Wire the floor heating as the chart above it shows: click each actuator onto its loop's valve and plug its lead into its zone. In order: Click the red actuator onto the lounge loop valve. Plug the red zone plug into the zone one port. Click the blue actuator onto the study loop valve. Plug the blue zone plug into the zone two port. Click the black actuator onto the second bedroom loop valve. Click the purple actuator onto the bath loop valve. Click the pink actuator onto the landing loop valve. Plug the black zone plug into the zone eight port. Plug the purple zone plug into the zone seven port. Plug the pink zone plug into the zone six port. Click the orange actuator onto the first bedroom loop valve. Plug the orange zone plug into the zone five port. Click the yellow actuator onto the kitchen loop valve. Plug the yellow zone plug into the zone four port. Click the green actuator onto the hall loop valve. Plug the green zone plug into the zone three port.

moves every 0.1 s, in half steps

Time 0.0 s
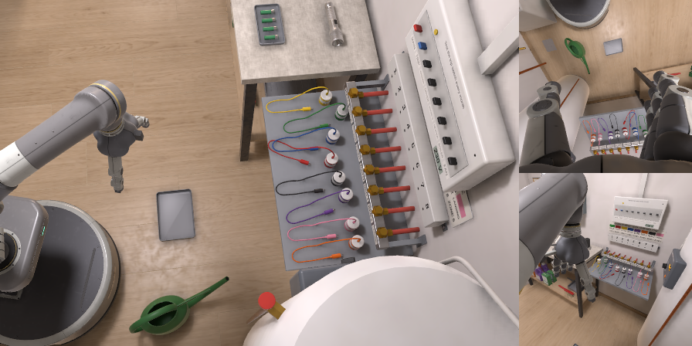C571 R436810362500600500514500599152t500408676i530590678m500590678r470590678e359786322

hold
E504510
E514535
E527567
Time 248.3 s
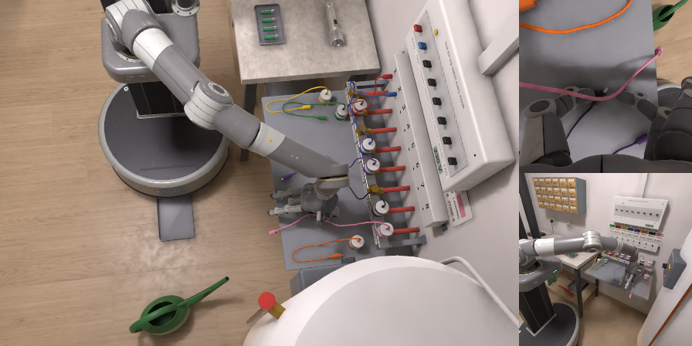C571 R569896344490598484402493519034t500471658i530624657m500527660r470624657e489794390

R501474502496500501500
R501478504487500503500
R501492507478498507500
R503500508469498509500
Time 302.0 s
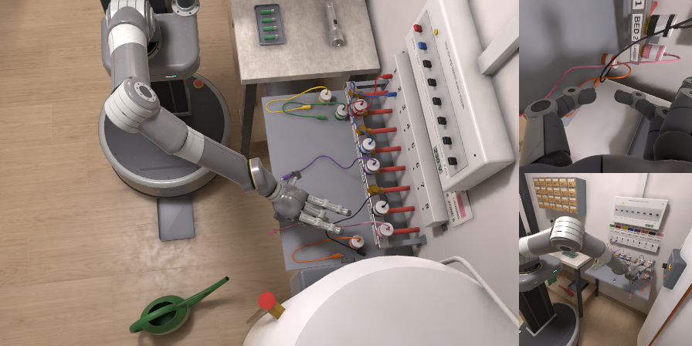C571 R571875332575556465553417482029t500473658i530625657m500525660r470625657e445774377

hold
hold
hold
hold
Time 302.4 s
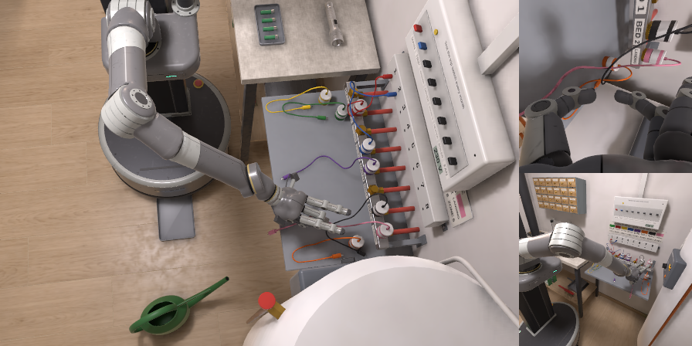C571 R571875331577555468553417484029t500473658i530625657m500525660r470625657e443777376

R506506495
R515512493
R518514494
R517512492
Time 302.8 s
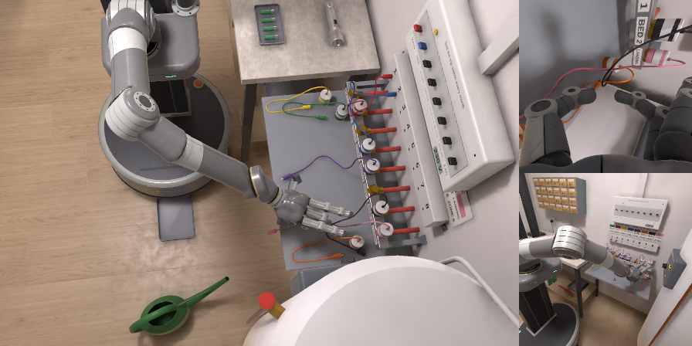C571 R574878330577555468553417484029t500473658i530625657m500525660r470625657e446779375

R518512494
R518514491
R517514492
R518512494
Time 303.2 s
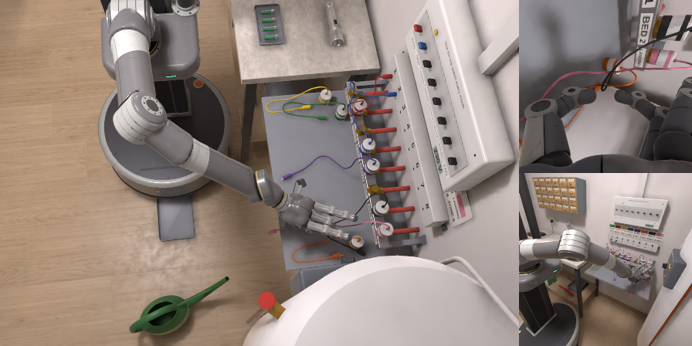C571 R578881328577555468553417484029t500473658i530625657m500525660r470625657e449783375

R518514494
R515514493
hold
R502500499
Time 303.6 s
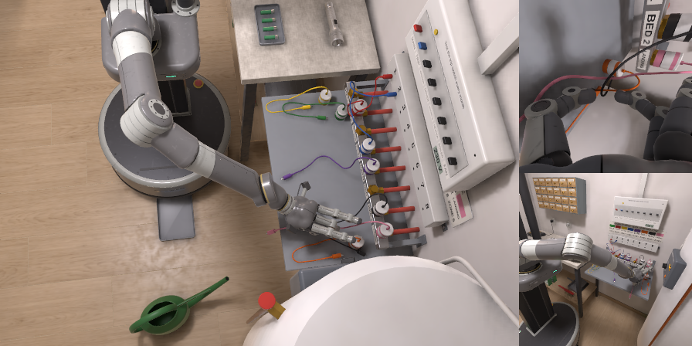C571 R581883327577555468553417484029t500473658i530625657m500525660r470625657e452786374

hold
R500500500
hold
hold
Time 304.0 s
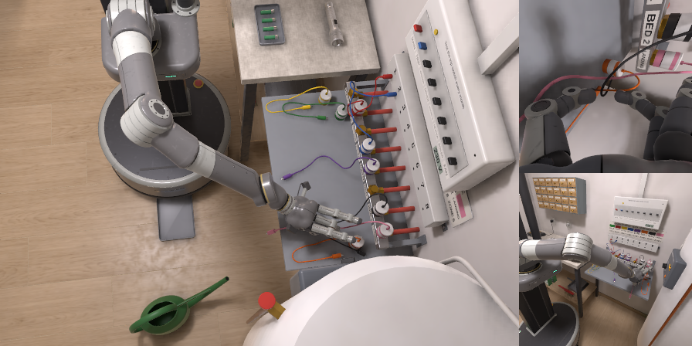C571 R581883327577555468553417484029t500473658i530625657m500525660r470625657e453786374

R502502499t500505500m500495500
R503504498
Rt500505500m500495500
R500500500t500504500m500495500
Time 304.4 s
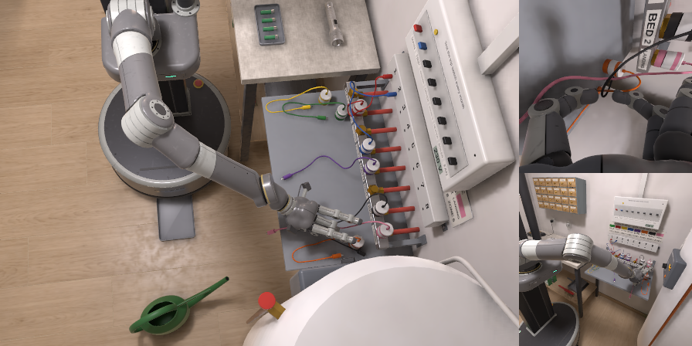C571 R581884327577555468553417484020t500477658i530625657m500520660r470625657e453787374

Rm500495500
Rt500503500m500495500
Rt500504500m500495500
Rt500504500m500495500
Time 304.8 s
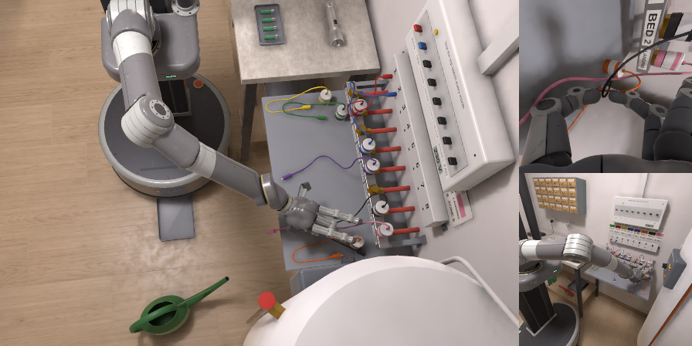C571 R581884327577555468553417484011t500480659i530625657m500514660r470625657e453787374

Rt500504500m500495500
Rt500505499m500495500
Rt500505499m500495500
Rt500505499m500495499
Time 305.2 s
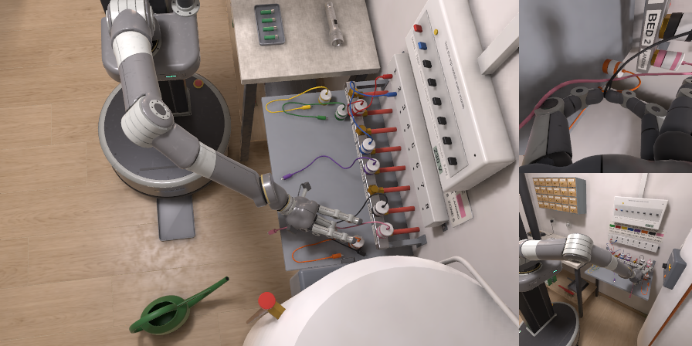C571 R581884327577555468553417484001t500485659i530625657m500509661r470625657e453787374

Rt500505499m500494499
Rt500501499m500498499
Rt500503498i500498501m500494497r500498501
Rt500506496i500495505m500491494r500495505
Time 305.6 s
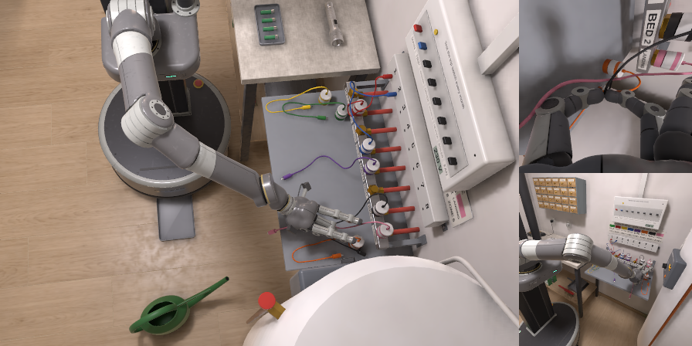C571 R581884327577555468553417484000t500485659i530624657m500508661r470624658e453787374

Rt500508495i500493506m500488493r500493506
Ri500492506m500489494r500492506
Ri500492506r500492506
Ri500492506r500492506
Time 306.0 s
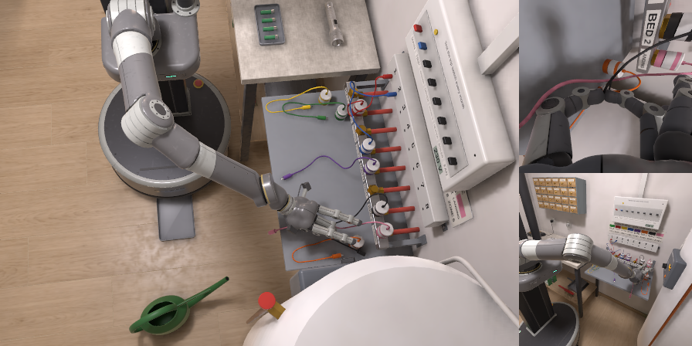C571 R581884327577555468553417484000t500487658i530615665m500507660r470615665e453787374

Ri500492505r500492505
R496494498i500492505r500492505
R489486496498502501500i500492505r500492505
R487482493498504501500i500492505r500492505
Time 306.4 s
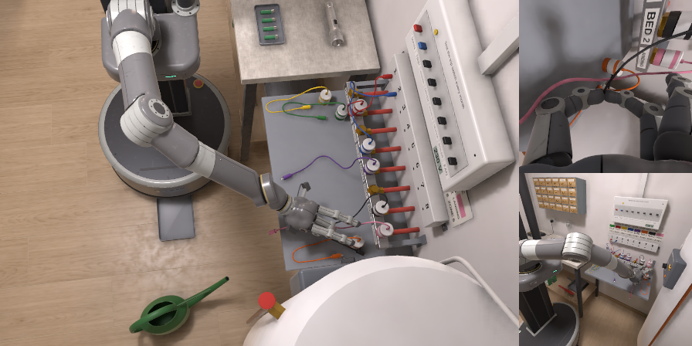C571 R580882326576555467553417484000t500487658i530606671m500507660r470606671e453785375

R488482494500504503500i500492504r500492504
R487484493500504503500r500495502
R488484494498504501500i500496502r500497501
R492488496i500496502r500496501
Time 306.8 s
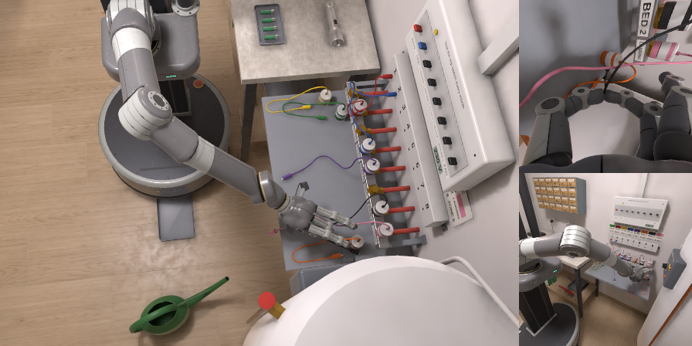C571 R577879324575556464554417483000t500487658i530598675m500507660r470598675e452780377

hold
Rr500498501
Ri500499500
hold
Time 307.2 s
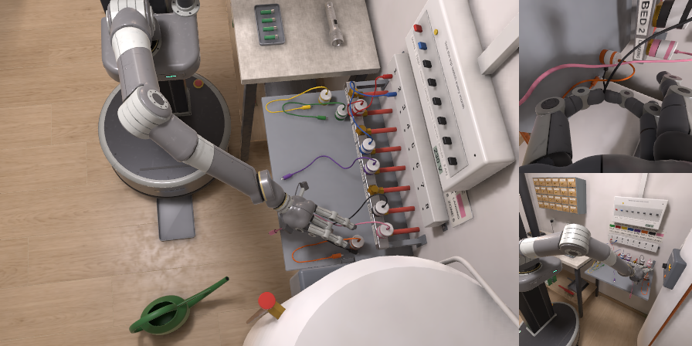C571 R577878324574556464554418483000t500487658i530594677m500507660r470595676e452779377

hold
hold
R491484495498504501500
R481468492497508502500
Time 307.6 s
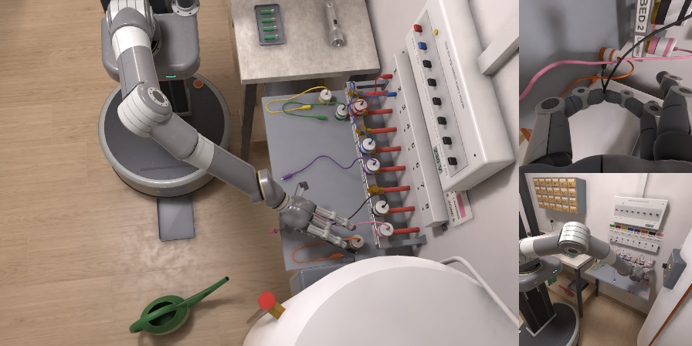C571 R576876323573556462554418482000t500487658i530594676m500507660r470595676e452777378

R477454493498512504500
R477450493498516507500
R478446495497522510500
R480446500500526513500
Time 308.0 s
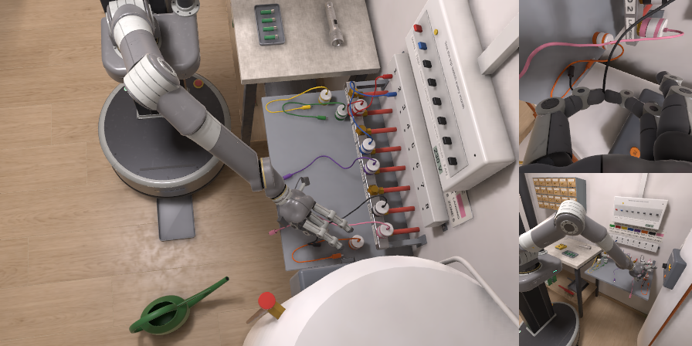C571 R570865322564559452555420476000t500487658i530594676m500507660r470595676e458761388

R485452504501524512500e565428589
R491460505500520510500
R488470501500520510500
R494474505502518509500
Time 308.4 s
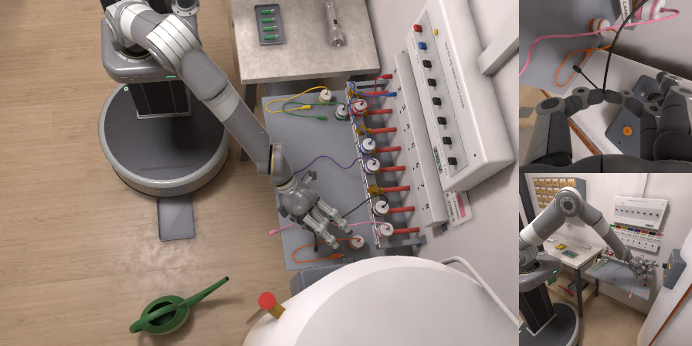C571 R567857323552564443556424467000t500487658i530594676m500507660r470595676e471749406

R495484509502514509500
R495486507502510506500
R495486507501510504500
R493494508502510506500
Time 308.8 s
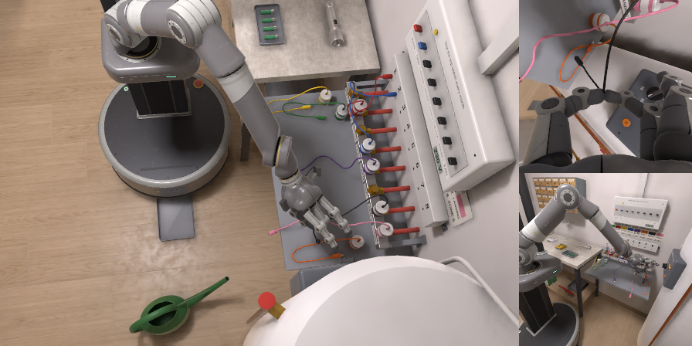C571 R566854324546566441556427461000t500487658i530594676m500507660r470595676e482745419

R495498509503510508500
R498484507501510504500
R499476511500510503500
R494480515502512506500
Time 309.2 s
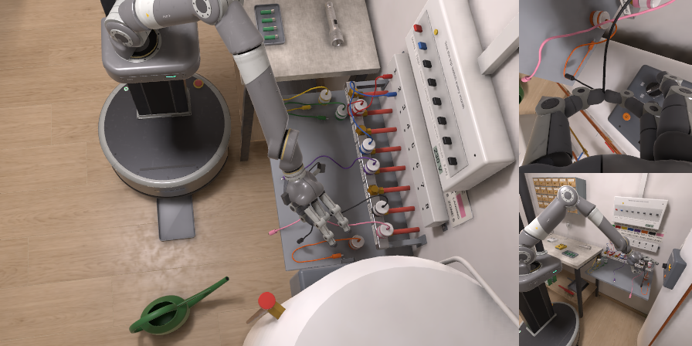C571 R565851326539569439555430455000t500487658i530594676m500507660r470595676e494746436

R496486518503512508500
R498486520502512506500
R491488517504512505500e536526558
R489490529508516507500e531526559
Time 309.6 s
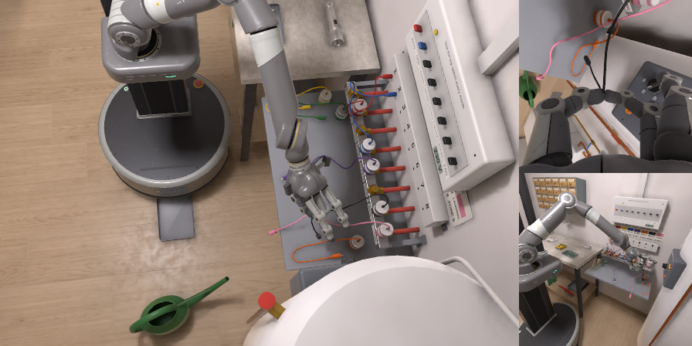C571 R564847331530573439553434447000t500487658i530594676m500507660r470595676e505753453

R491490543509518508500
R489490554512520509500
R488490556513522507500
R489492554513522507500
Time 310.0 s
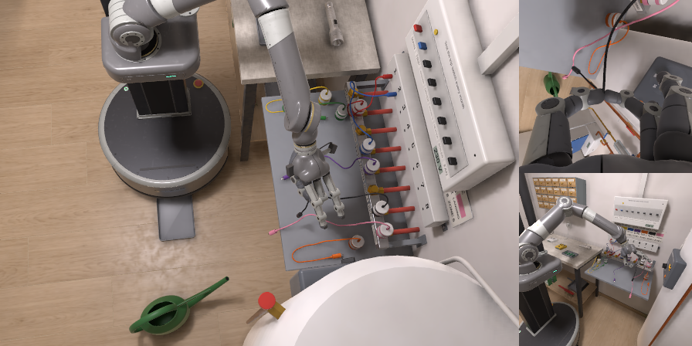C571 R562845343518580442547441434000t500487658i530594676m500507660r470595676e511759467

R491494553513520507500
R490494546512518506500
R491494537511514504500
R493498523508510504500
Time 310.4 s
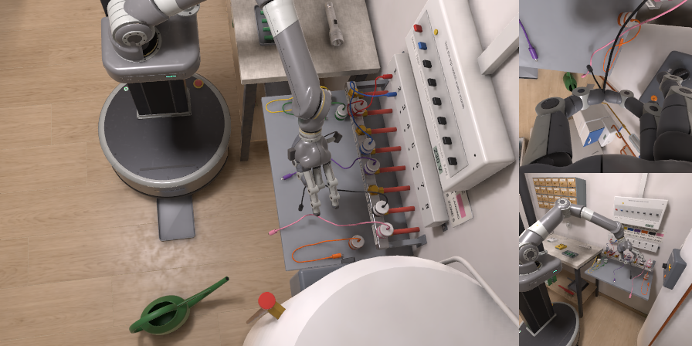C571 R560844353508585447540449424000t500487658i530594676m500507660r470595676e512762475

R496502508504504502500
R499502498
hold
hold
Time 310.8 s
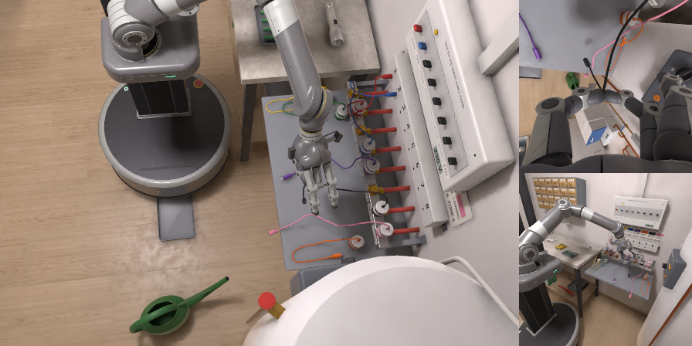C571 R560844353507585448539450423000t500487658i530594676m500507660r470595676e513762475

hold
hold
hold
hold
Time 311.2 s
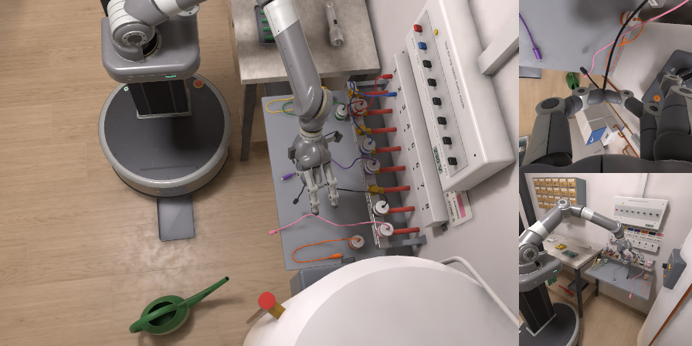C571 R560844353507585448540450423000t500487658i530594676m500507660r470595676e513762475

hold
hold
hold
hold
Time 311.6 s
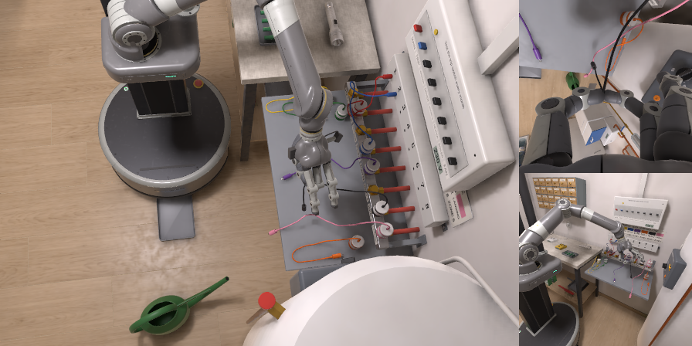C571 R560844353507585448540450423000t500487658i530594676m500507660r470595676e513762475

hold
hold
hold
hold
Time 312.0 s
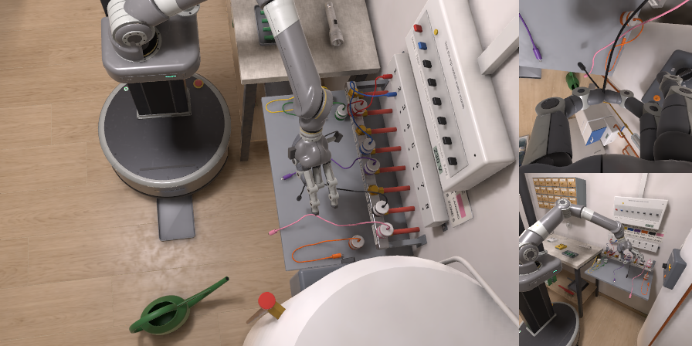C571 R560844353507585448540450423000t500487658i530594676m500507660r470595676e513762475

hold
hold
hold
hold
